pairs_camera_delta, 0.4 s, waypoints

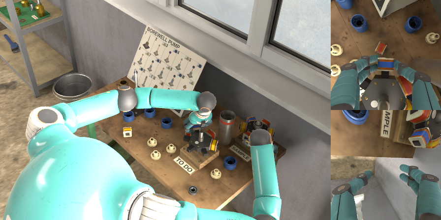R 383 199 1434, 31 44 85, 53 -82 23, 62, tips 0 -40 145, 12 39 147, -12 39 147. L 128 73 1566, -8 44 89, 98 -14 16, 30, tips 0 23 145, 12 -24 146, -12 -24 146. Base. Camera 1960, 0 -74 -67

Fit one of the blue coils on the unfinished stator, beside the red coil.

R: position x=+0 y=+0 z=-1 rotation rx=+0.1 ry=+0.0 rz=+0.0 grip=+1 thumb thumb_x=+0 thumb_y=+0 thumb_z=+0 index index_x=+0 index_y=+1 index_z=+0 middle middle_x=+0 middle_y=+0 middle_z=+0 | L: position x=+3 y=+8 z=-8 rotation rx=-0.3 ry=+0.0 rz=+0.2 grip=-15 thumb thumb_x=+0 thumb_y=-20 thumb_z=-8 index index_x=+0 index_y=+15 index_z=-5 middle middle_x=+0 middle_y=+15 middle_z=-5 | base forward=+0 left=+0 turn_left=+0.0
